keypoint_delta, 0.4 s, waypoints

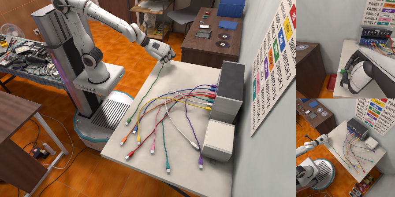R 94 661 981, 34 86 38, 81 -7 -58, 0, tips 25 51 154, 26 81 156, 9 64 89, -14 60 80, -31 59 73. Base. Camera 698, -4 73 68, 100 5 0

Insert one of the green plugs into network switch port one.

R509485497514500488510500484t501513494i502488494m500500500r499502499l501499500 B500501500
